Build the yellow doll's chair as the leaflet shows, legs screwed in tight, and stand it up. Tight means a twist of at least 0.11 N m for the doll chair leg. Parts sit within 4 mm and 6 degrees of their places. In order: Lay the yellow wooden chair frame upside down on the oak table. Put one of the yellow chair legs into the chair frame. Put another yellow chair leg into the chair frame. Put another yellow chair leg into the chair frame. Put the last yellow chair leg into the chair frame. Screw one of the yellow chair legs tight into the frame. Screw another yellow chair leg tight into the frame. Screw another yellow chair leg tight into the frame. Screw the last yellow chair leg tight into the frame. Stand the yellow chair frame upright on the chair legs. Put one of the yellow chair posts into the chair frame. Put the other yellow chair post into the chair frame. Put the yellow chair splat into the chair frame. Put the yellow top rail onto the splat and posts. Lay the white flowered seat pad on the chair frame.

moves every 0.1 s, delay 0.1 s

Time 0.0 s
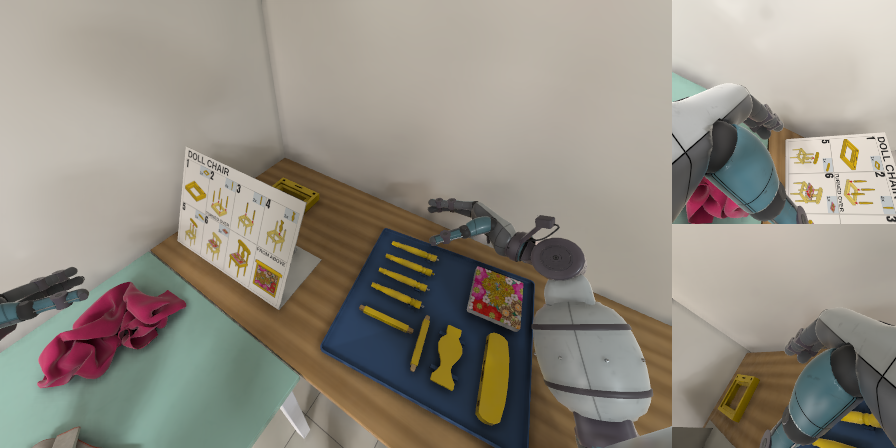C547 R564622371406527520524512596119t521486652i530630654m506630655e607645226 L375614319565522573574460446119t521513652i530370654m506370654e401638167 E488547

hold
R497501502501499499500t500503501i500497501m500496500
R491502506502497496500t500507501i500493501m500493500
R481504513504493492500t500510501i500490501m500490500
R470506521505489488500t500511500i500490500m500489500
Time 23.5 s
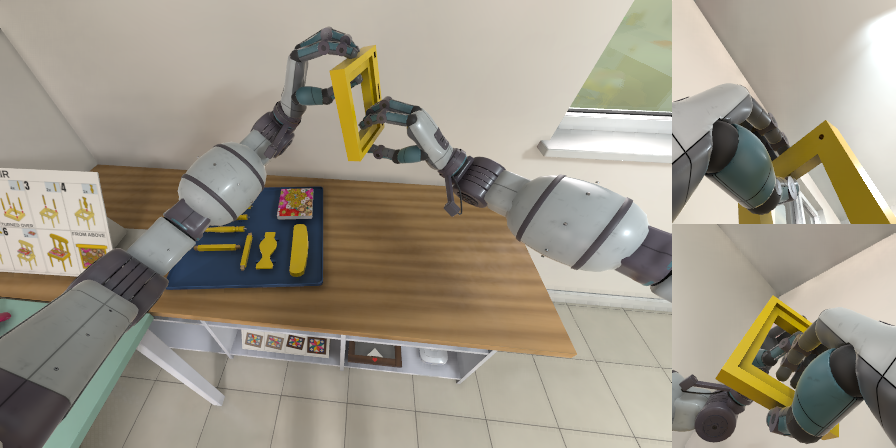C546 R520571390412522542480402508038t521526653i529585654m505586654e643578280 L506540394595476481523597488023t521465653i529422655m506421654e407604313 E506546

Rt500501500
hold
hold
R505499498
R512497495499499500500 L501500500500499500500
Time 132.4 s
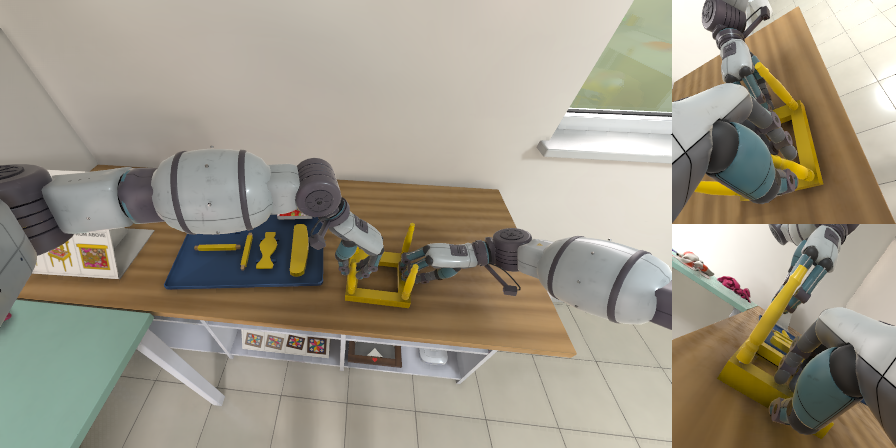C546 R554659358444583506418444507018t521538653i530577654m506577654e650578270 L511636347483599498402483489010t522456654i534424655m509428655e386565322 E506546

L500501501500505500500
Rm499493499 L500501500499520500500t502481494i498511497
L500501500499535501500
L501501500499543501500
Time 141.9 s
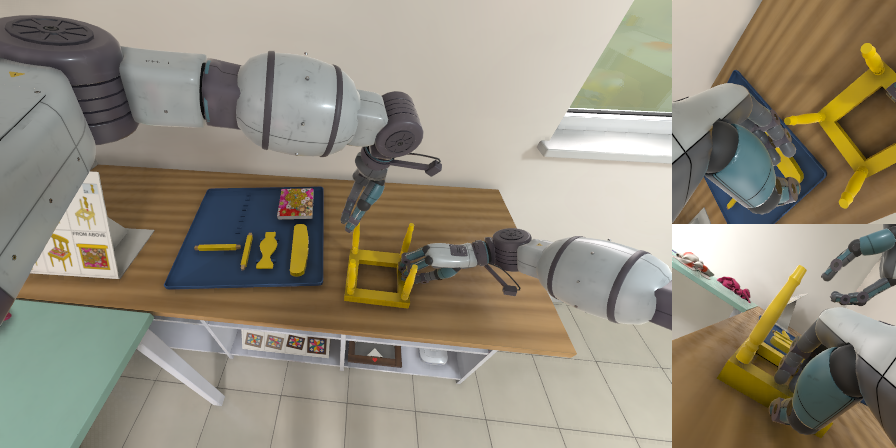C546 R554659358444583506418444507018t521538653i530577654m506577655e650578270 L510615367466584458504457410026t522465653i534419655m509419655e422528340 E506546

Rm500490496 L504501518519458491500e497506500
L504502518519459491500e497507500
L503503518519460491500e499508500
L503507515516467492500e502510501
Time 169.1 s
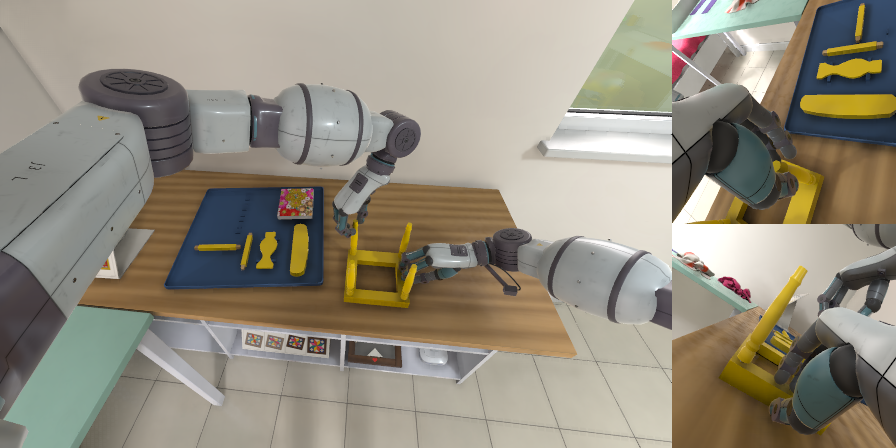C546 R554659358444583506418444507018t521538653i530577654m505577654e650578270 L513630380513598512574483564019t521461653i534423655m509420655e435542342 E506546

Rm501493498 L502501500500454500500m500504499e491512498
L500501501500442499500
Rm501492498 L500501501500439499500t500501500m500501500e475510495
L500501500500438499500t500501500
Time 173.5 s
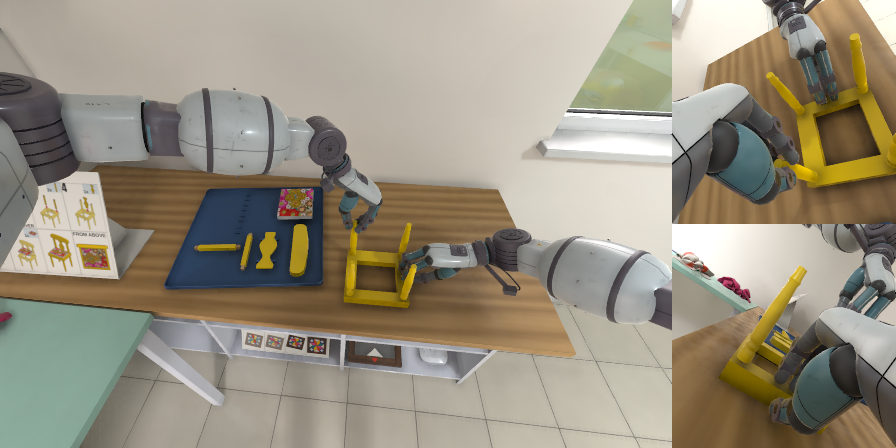C546 R554659358444583506418444507018t521538653i530577654m506577655e650578270 L513630379483599499402483488002t522453652i534431655m509432654e399540333 E506546

L499502500499542501500e520515507
L499501500499545501500
L499501501499549501500e532510510
L500501502498553501500
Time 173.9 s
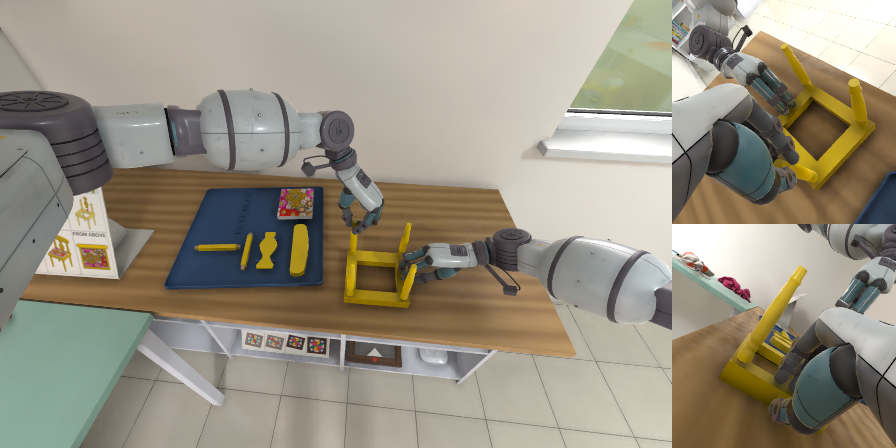C546 R554659358444583506418444507018t521538653i530577654m506577655e650578270 L513630379485598509412483545002t522453652i534431655m509432654e406547335 E506546

L500501502499557502500e544502512
L500501502499560502500
L500501502500561502500e541493509
Rm501493497 L500501502500561502500
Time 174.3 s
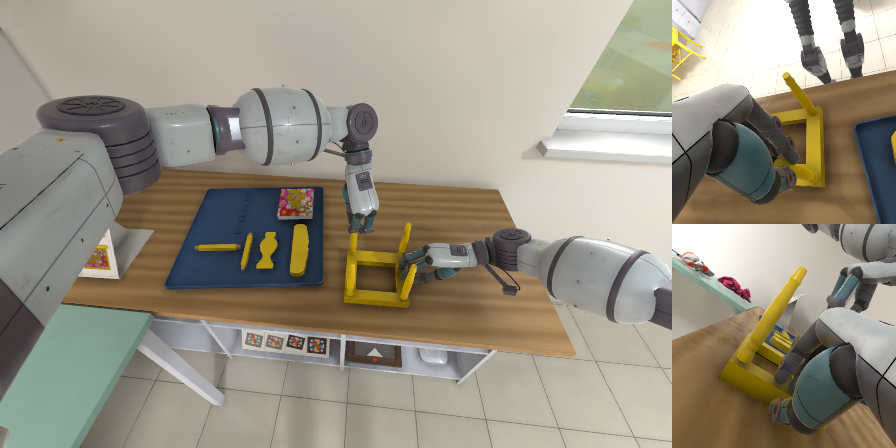C546 R554659358444583506418444507018t521538653i530577654m506577655e650578270 L513630380497598517473483595001t522453652i534431655m509432654e422549340 E506546

L499501503500561502500e530487506
L499501503500561502500
Rm500492498 L499501503500551502500t501492498i498506498m500504499e513486502
L499501502501528502500t500499500i500501500m500501500
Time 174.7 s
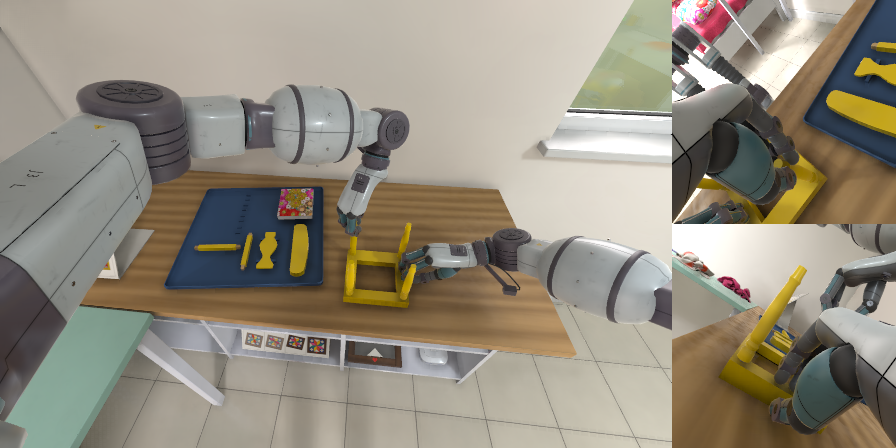C546 R554659358444583506418444507019t521538653i530577654m506578654e650578270 L513630379511598514556482581001t522453652i534431655m508432654e433545342 E506546

L499501502501508501500t500501500i500499500m500499500
hold
Li500499500m500498500
Rm500491497 Lt500501500i500498500m500497500
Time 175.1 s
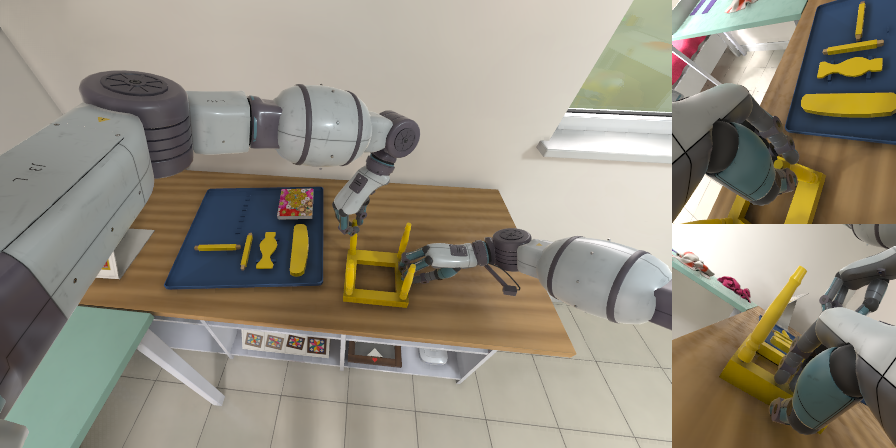C546 R554659358444583506418444507019t521538653i530577654m506578655e650578270 L513630379514598511574482564004t522456653i535430655m508432653e435543342 E506546

Lt500504500i500495500m500494501
Lt500506500i500491500m501491501
Li499493499m501491501
Lt500502500i499498499
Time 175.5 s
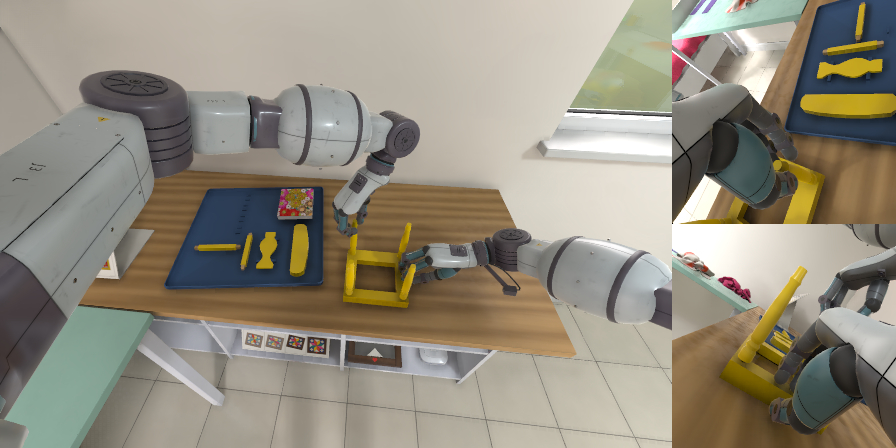C546 R554659358444583506418444507018t521538653i530577654m505578654e650578270 L513630380513598511574483565015t521460653i535423655m509425654e435543342 E506546

Rm501491498 L501501501500485500500t500499500m501500500
L502501501500462500500m500502500e495509499
L501501500500445500500i500501500
L500501500500440500500e479511496
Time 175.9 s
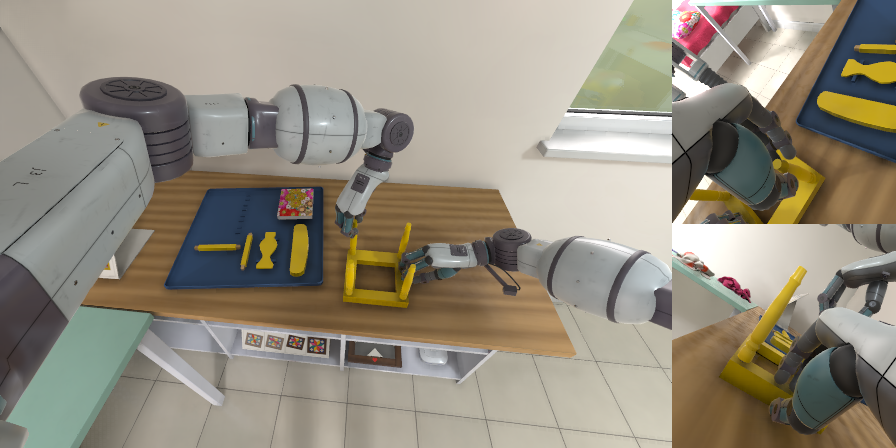C546 R554659358444583506418444507018t521538653i530577654m506578655e650578270 L513630380508598516547482586016t521460653i534423654m509423654e434545342 E506546

L500501500500439499500
Rm500490497 L501501501500439499500e465506493
L500502500500439499500
L500500501500441498500e456499489
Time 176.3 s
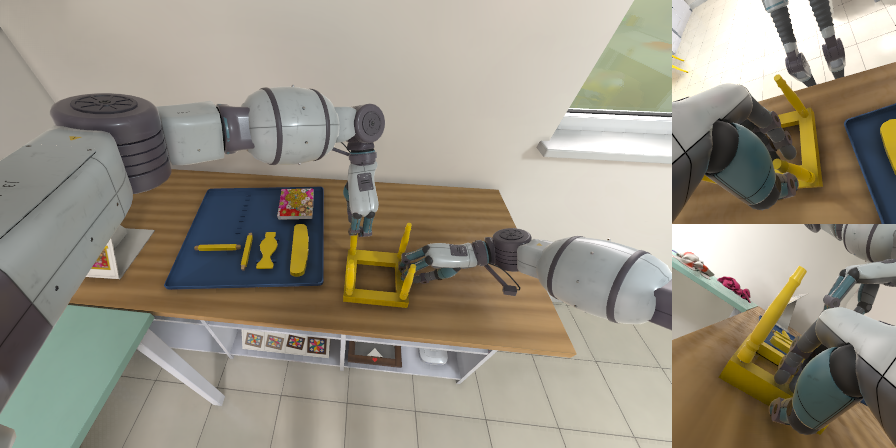C546 R554659358444583506418444507018t521538653i530577654m506577655e650578270 L513631380492598517463482591016t521460653i534424654m509424654e424549340 E506546

L500500500500444498500
L500500500501447498500e461491488
L500502500501450498500
L500500501501456498500e472485491
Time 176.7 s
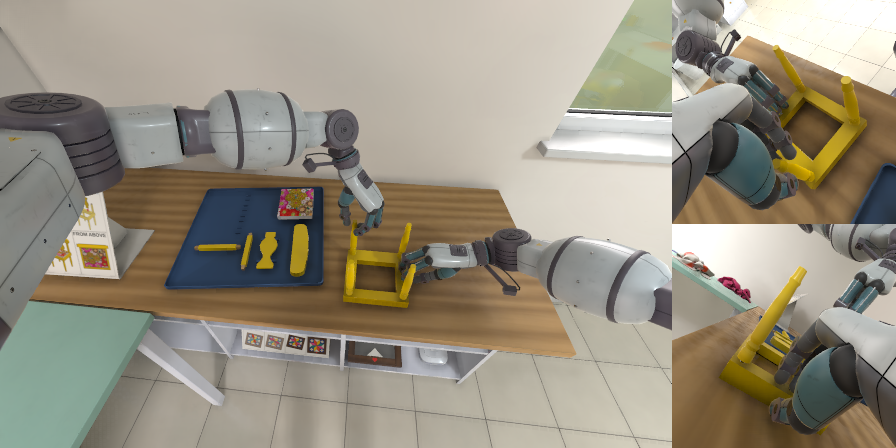C546 R554659358444583506418444507018t521538653i530577654m506577655e650578270 L512631379482598507409481537016t521460653i534424654m509424654e408547336 E506546

L500501500501461498500e481476494
L499501501501462499500
L500500501501463499500e491475496
Rm501491497 L500501501501465499500
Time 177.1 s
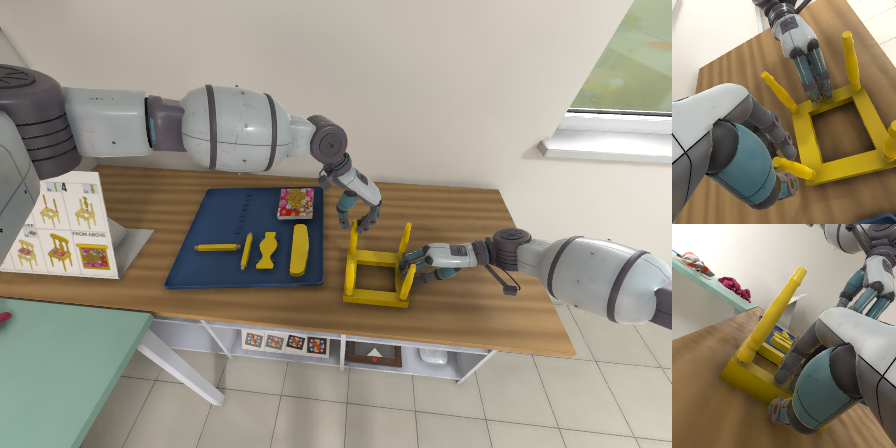C546 R554659358444583506418444507018t521538653i530577654m506577655e650578270 L512630379482598496404482481016t521460653i534424654m509424654e400538333 E506546

L501500501501466499500e494493497
L501501501501466499500e490517496
L501501501501463499500e489539495
L502501501501459500500e494553495
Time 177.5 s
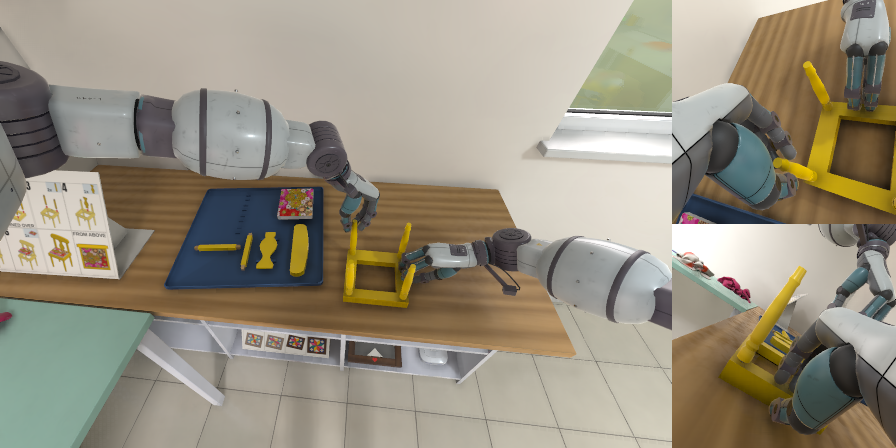C546 R554659358444583506418444507018t521538653i530577654m506577655e650578270 L512630379487598488425482437016t521460653i534424654m509424654e398536332 E506546

L502500501501457500500i500502500m500502500e502552496
L501500501502453501500t500497500i500504500m500504500
L500501501502450501500i500504500m500504500
L501500501501447501500t500497500i500504500m500504500
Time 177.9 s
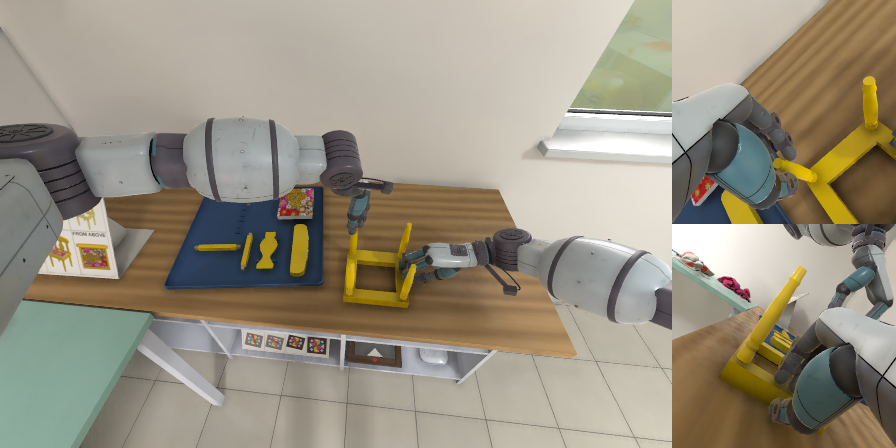C546 R554659358444583506418444507018t521538653i530577654m506577654e650578270 L513630378497598482478482404012t521459653i534426654m509427654e398555330 E506546

L501501500501444501500t500497500i500505500m500504500e535514511
L501500500501442502500i500499500m500499500
L501501499500441502500t500500501m500499500e542517510
Rm500492497 L501501499500457502500t501497499i499502499m500503499e532510507
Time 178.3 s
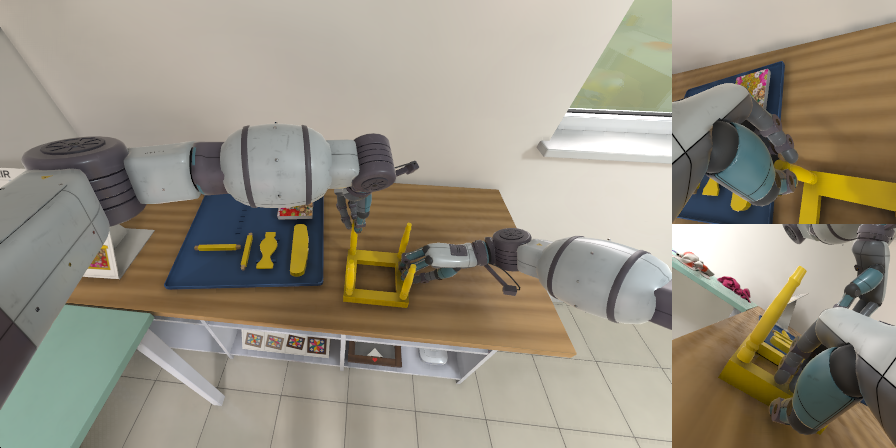C546 R554659358444583506418444507018t521538653i530577654m506577654e650578270 L513630379511598486555482419008t521456653i534428655m509428655e410561334 E506546

L501501500t501491497i499507498m500507498e516497505
L501501501500514502500t502485494i498510497m499509496e496486502
Rm500491497 L501501501499540501500t501489496i499506498m499507497
L501501501499555500500t500492498m500505498e465482493
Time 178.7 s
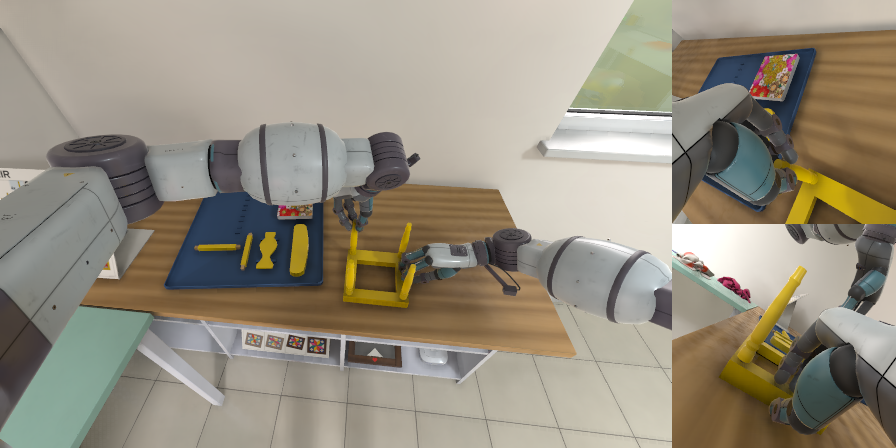C546 R554659358444583506418444507018t521538653i530577654m506577654e650578270 L513630379511598487564483425004t522454652i534430654m509430654e416561336 E506546

L500501501500559500500t500490497i499506498m500505497
L501500500500558499500t500488496m500506497e464486488
L501500500499554499500t499487496i498507498
L500500500499550499500t499488496e475491490
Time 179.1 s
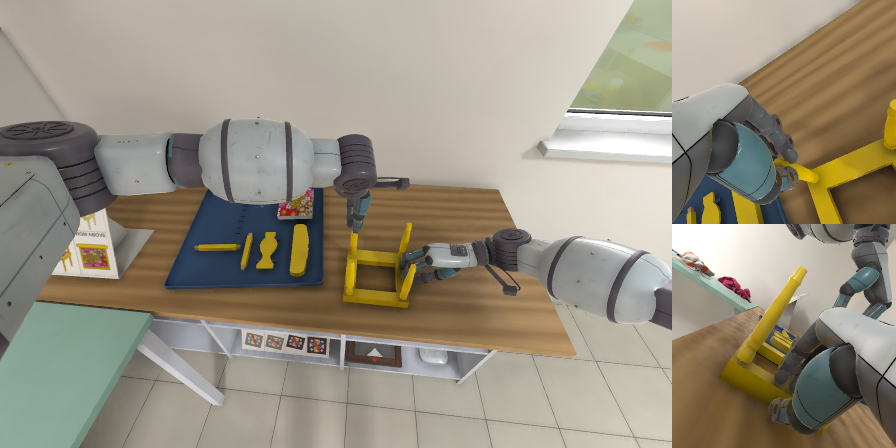C546 R554659358444583506418444507018t521538653i530577654m506577654e650578270 L513630379497598483488483402002t525453652i534430654m508431653e403555333 E506546

Rm500492498 L499501501499546499500m500506498
L499501501499543498500i498510497m500505498e486494495
L499501501499541499500
L499501500499540499500
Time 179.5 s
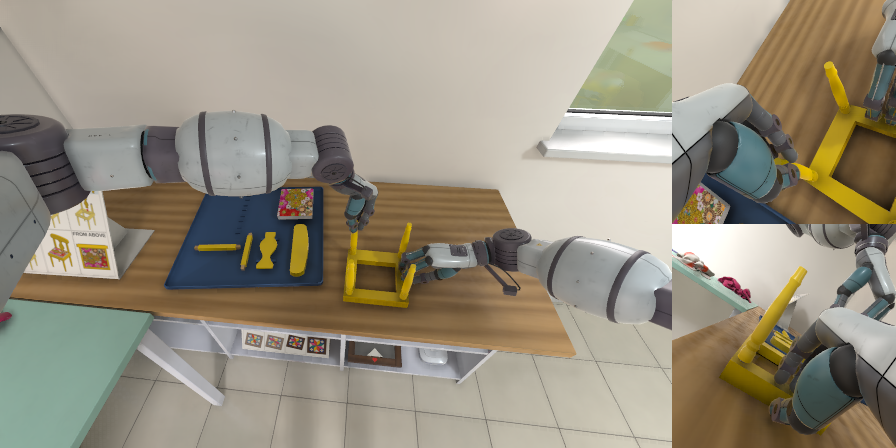C546 R554659358444583506418444507018t521538653i530577654m505577654e650578270 L513630379487598488431483430000t528451652i534428655m508435653e395551330 E506546

L499501500498540499500
Rm501492498 L500501499498540499500
L501501500498540500500e511505504
L501500500499540500500t494491497m500502499
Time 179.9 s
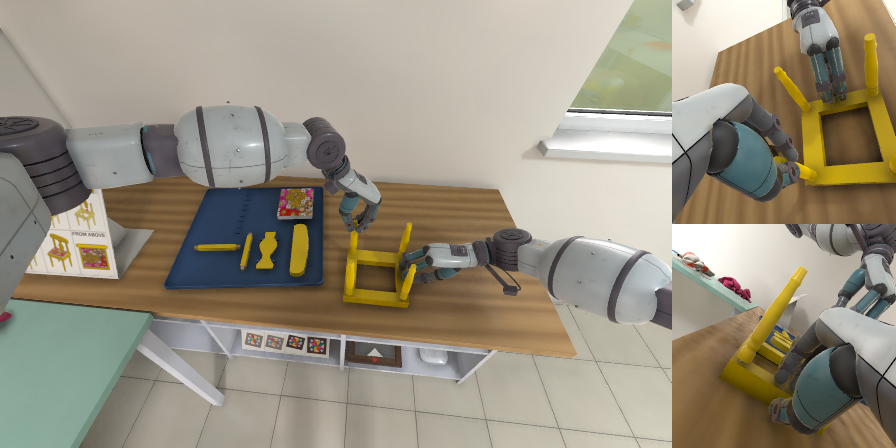C546 R554659358444583506418444507018t521538653i530577654m506577654e650578270 L512630379483599497404483479000t529449651i534428655m508437652e395552330 E506546

L501500500499534500500t494495498i498509497m501499500e515513505
L501500500499519500500i498510497
Lt493494498i498511497m501499500
Lt493492497i497511496m501500500
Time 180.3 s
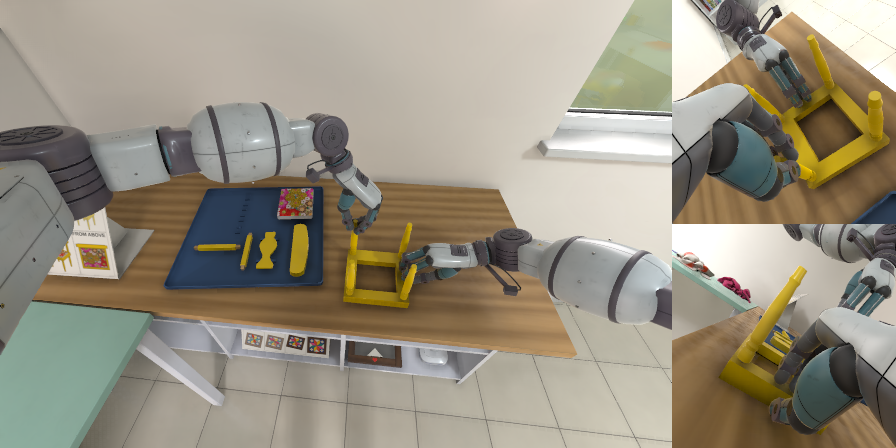C546 R554659358444583506418444507018t521538653i530577654m506577654e650578269 L512630379484599503403483516000t530448651i535428656m508438651e400556331 E506546

L501500499500501501500
Li497511496
hold
Lt493493497i497510496m500499500
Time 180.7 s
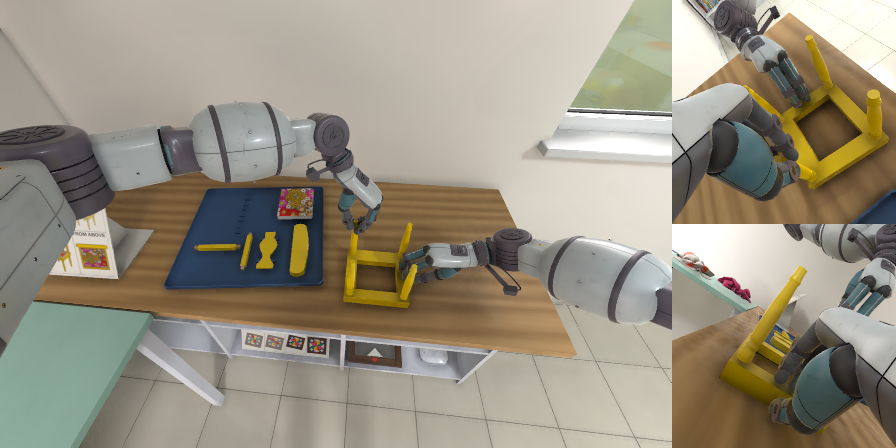C546 R554659358444583506418444507018t521538653i530577654m506577654e650578269 L512630379483599503403483517000t530448651i535428655m508439651e401556332 E506546

Lt492501500i498504498m501493502
Lt492511502i500496499m501486503
Rm500493498 Lt493515502i500492499m501482503
Lt497515502m501483504
Lt499508501i498495500m501484503
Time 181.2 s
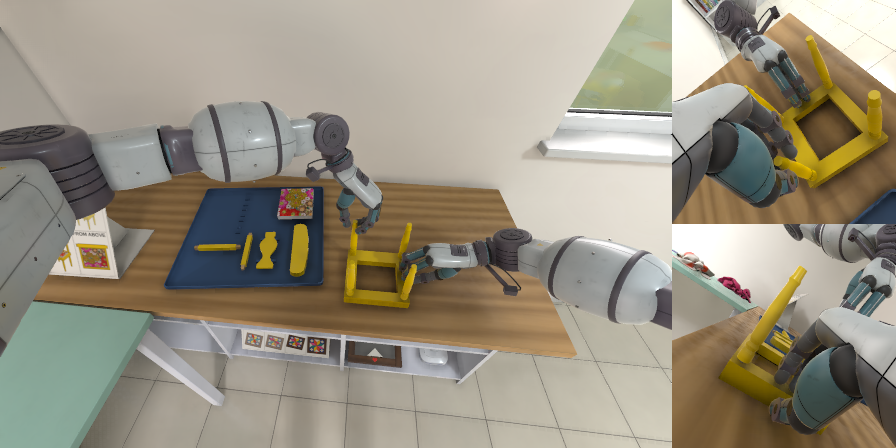C546 R554659358444583506418444507018t521538653i530577654m506577654e650578270 L512630379483599503403483517015t522460653i535422654m509426653e401556332 E506546

Rm500494499 Li499498500m500494501
Li499500500m500499500
L500503502500493500500m500503500
L502508502500478500500t500499500
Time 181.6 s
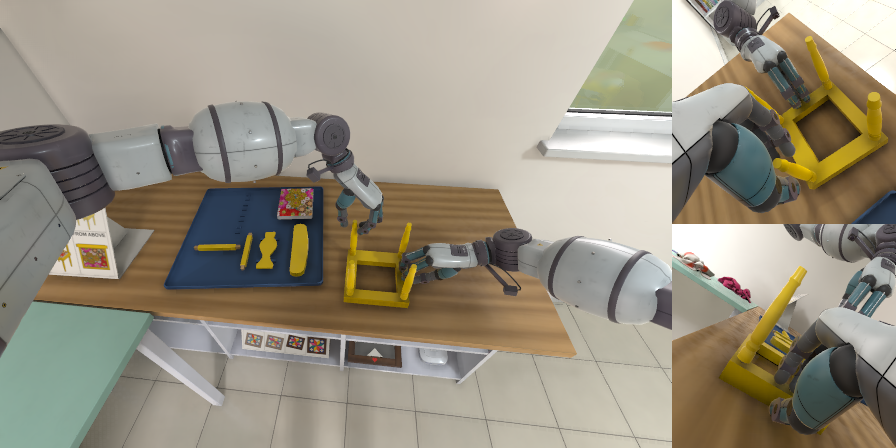C546 R554659358444583506418444507018t521538653i530577654m506577655e650578270 L512630379483598503403483516026t522465653i533419654m509417655e401556332 E506546

L502513502500465500500
L501515502501460500500
L501514502501461499500t500499500m500502500e489519490
L501510501501473499500t500495500i500503501m500505500e492525491
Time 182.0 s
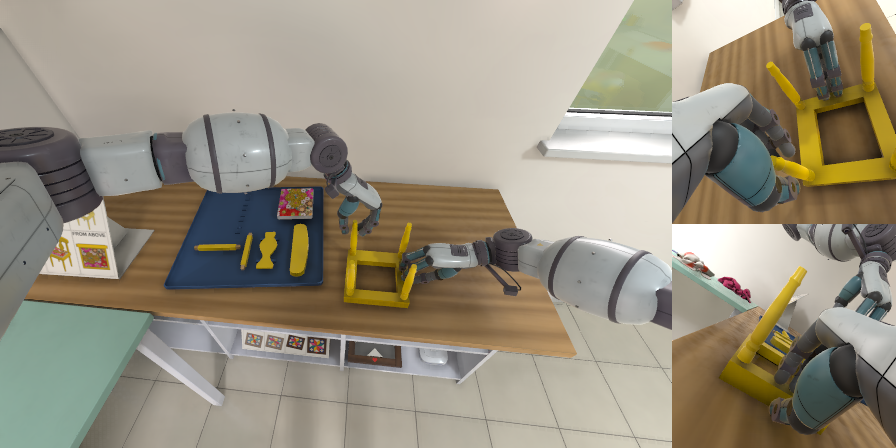C546 R554659358444583506418444507018t521538653i530577654m506577655e650578270 L513635379483598494407482469024t522464653i533420654m509420655e397556330 E506546

Rm501494498 L500506501501488499500m500506500e496515495
Lt500495500i500505500m500506500e498504499
Lt500495500i500507500m500506500
Lt499495500i500507500m500506500
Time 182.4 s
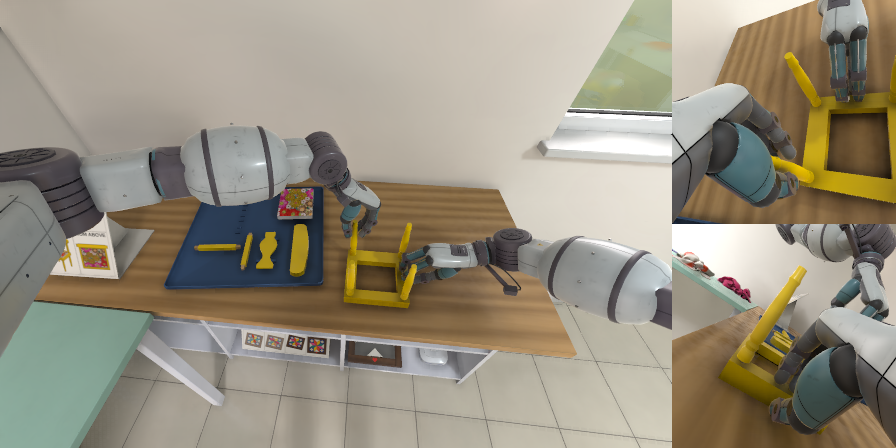C546 R554659358444583506418444507018t521538653i530577654m506577654e650578270 L513636379485599492413483453014t522459654i533424655m509426655e395562328 E506546

Rm500494499 Lt499500500i500506500m500503500
Lt500492497i499504498m500505497
L500501501t502481493i499508496m499509495
Lt503472489i498511495m499513493
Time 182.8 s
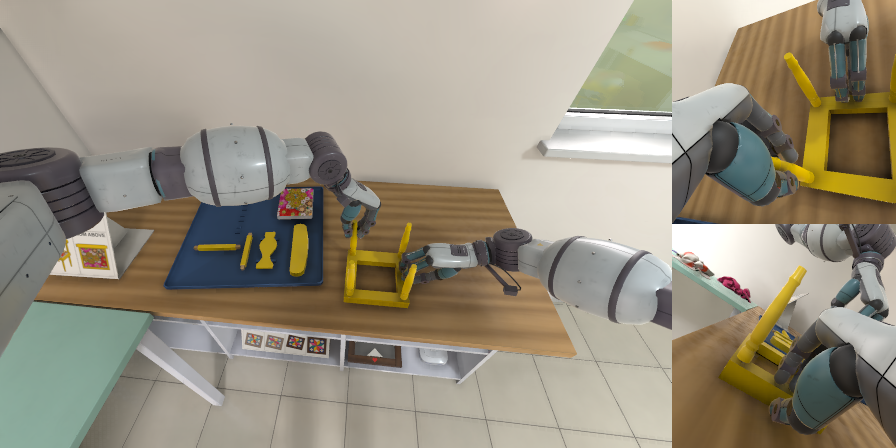C546 R554659358444583506418444507018t521538653i530577654m506578654e650578270 L513636379485599492413483453010t522458654i534428655m509428655e395562328 E506546

L500500501500501501500t503472490
L500500500500513501500m499514493e504492503
L500500500499528501500m498515493
L501500500499538500500i497512496
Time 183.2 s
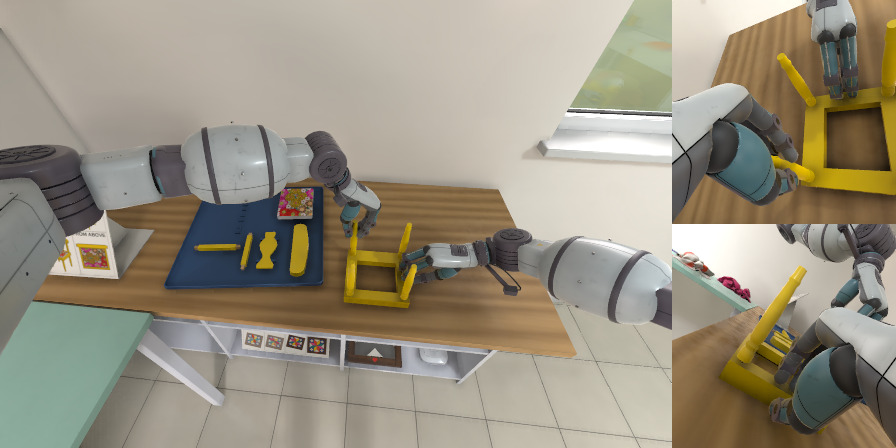C546 R554659358444583506418444507018t521538653i530577654m506577654e650578270 L513637379484599495408483464008t523456653i534428654m510428655e396561328 E506546

Rm500494499 L501502500498541500500t500475490
L501501500498543501500e522504509
L501501500499546501500t497476490i498515494m500510494
L501500500499549501500
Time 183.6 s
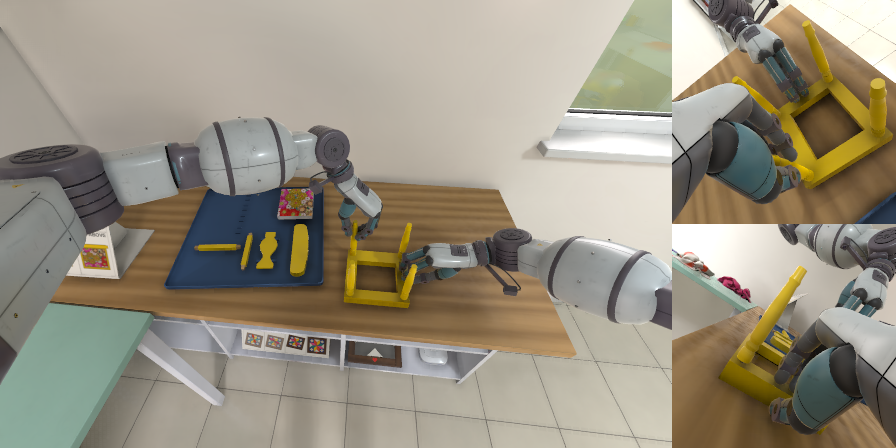C546 R554659358444583506418444507018t521538653i530577654m506577654e650578270 L513637379484599505404483522003t528454652i534426655m508433654e402562331 E506546

L501500500499550501500t493478491i497516494m500507496e536500512
L501500500498549501500
L501499500499533501500t489481492m501505497
hold
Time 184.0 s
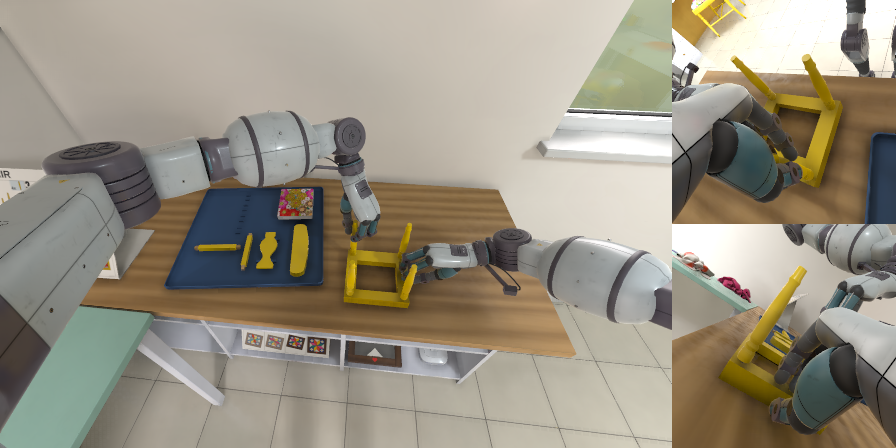C546 R554659358444583506418444507018t521538653i530577654m506577655e650578270 L513637380491599514440484578000t532451651i534426655m507437652e414564335 E506546

L501500500500503502500t486481492i497517494m501503498
hold
Lt484481492m500502498
Lt492485494i497514495
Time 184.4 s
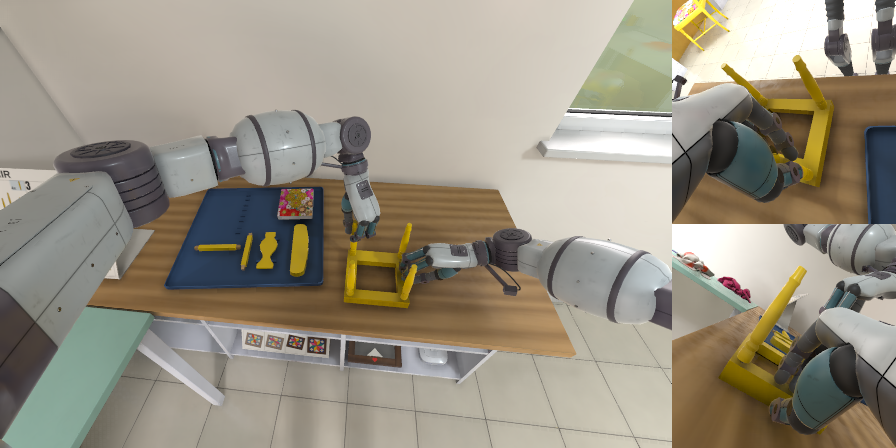C546 R554659358444583506418444507018t521538653i530577654m506577655e650578270 L513637380490599514444483581000t532451652i535426655m508437652e417564336 E506546

Lt495494498i499505498m500501499
Rm499494498 Lt501500500i500499500m501500500
Lt500501500m500499500
Li499499500
Lt499501500m500498500
L500500500t499502500i499498500m500496501
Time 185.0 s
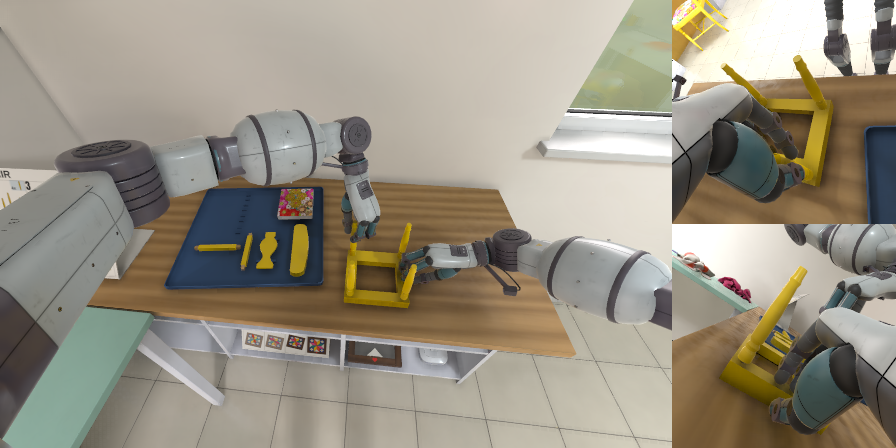C546 R554659358444583506418444506018t521538653i530577654m505577654e650578270 L513637380490598514444483581003t533453652i535424655m508436652e418564336 E506546

Rm501495499 Lt496507500i499495499m501489501
Lt491509500m501484502
Lt491507501i499498500m502484502
Lt494503501i500502500m501493501
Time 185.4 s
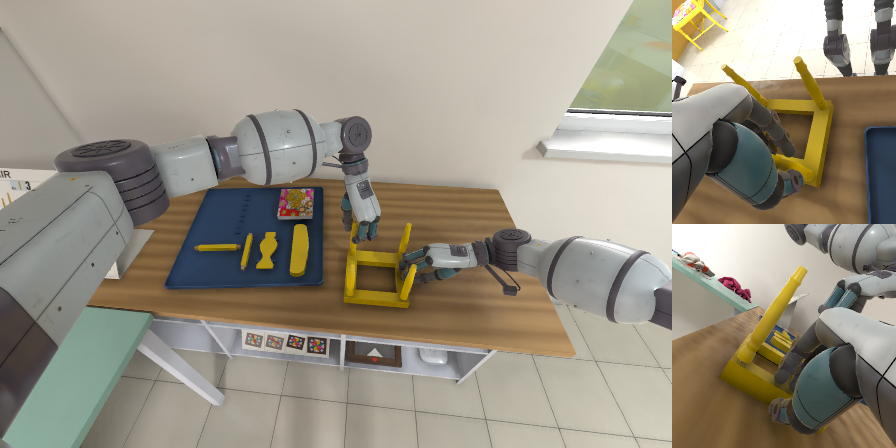C546 R554659358444583506418444507018t521538653i530577654m505577654e650578270 L513637380490598514444482581019t527461652i534419654m508423653e417563336 E506546

Lt497500501m500500501
L500501500t498499500m500501500
Lt498495500i500504500m500504500
Rm501494499 Lt499495500i500505500m500505500
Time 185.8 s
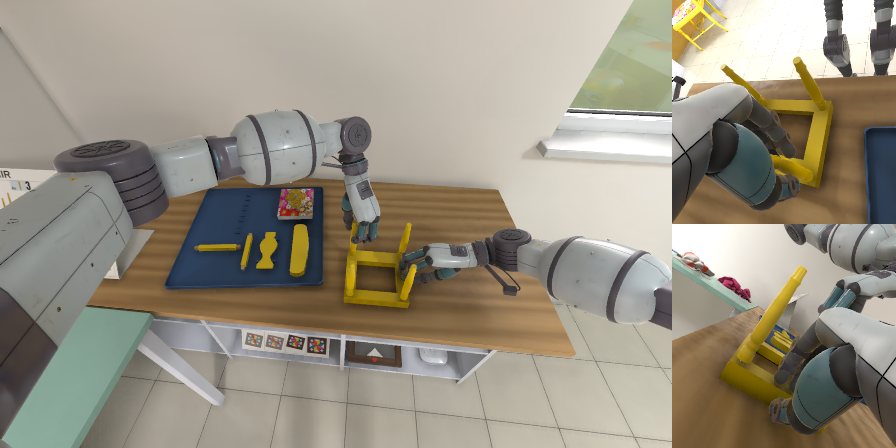C546 R554659358444583506418444507018t521538653i530577654m506577654e650578270 L513637379490598514444482581021t522462653i534422654m509420654e417564336 E506546

Li500505500
Lt500496500i500505500m500505500
Rm500494499 Lt500496500i499500500m500505500
Lt500501500m500505500
Lt500496499i499504499m500502499
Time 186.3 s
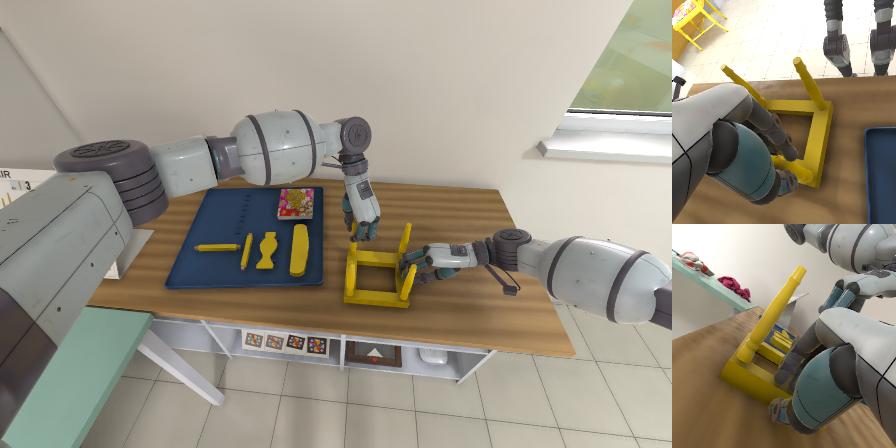C546 R554659358444583506418444507018t521538653i530577654m506578655e650578270 L513637379490598514444483581011t521457654i534426655m509426655e417564336 E506546

Lt501487496i499509498m499505497
Lt502480493i499512497m499507496
L500501501500502500500m499507496
L500501501500518500500t502481493i498511496m500507497e512496504
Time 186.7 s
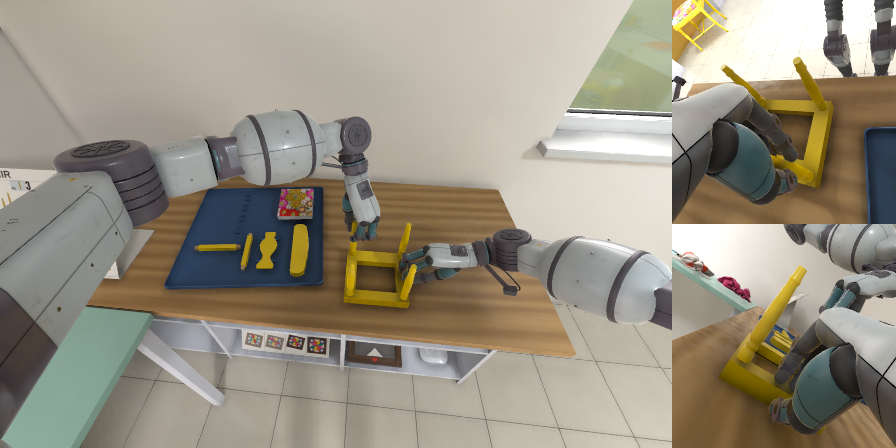C546 R554659358444583506418444507018t521538653i530577654m506578655e650578270 L513637379490598514445483581007t522456653i534427655m508428654e417564336 E506546

L499501500500537500500m500508497
Rm500494499 L500501500500548501500t501479492i497512495m500509496e529492508
L500501500500551501500t499477491i497515495
L499500500500551502500t497475490i497517494m500507496e526488507
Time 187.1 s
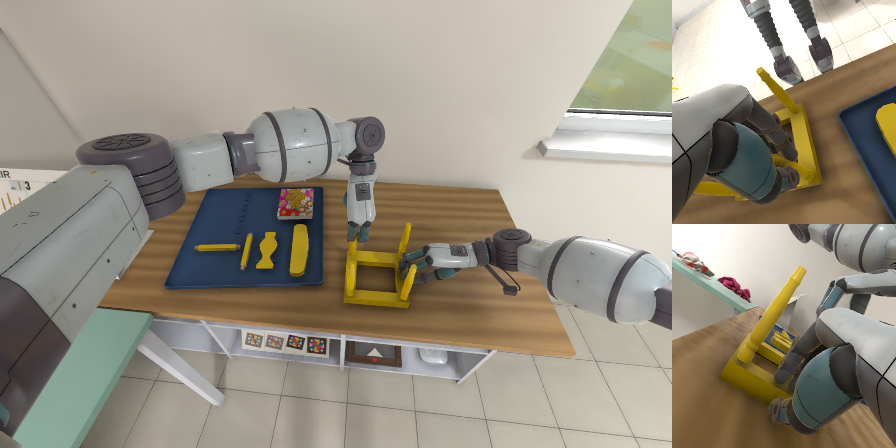C546 R554659358444583506418444507018t521538653i530577654m506578655e650578270 L513637379500598518493482598005t526454653i534426655m508431653e424562338 E506546

L499500500500550502500
Rm500493498 L499500500500550502500t493478491e516485505
L500500501500548501500t496479491i496516494m500506496
L499499500500532501500
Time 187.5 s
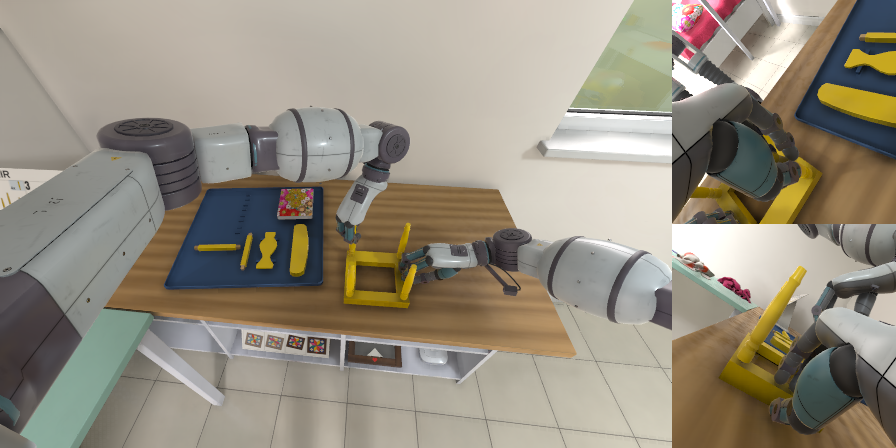C546 R554659358444582506418443507019t521538653i530577654m506578655e650578270 L513637379512598513560482578000t531448651i536426655m507435652e433557340 E506546

L499499500500514501500t492483493i495517494m501503498
Rm500491497
hold
Lt495485494i495516494m500503498
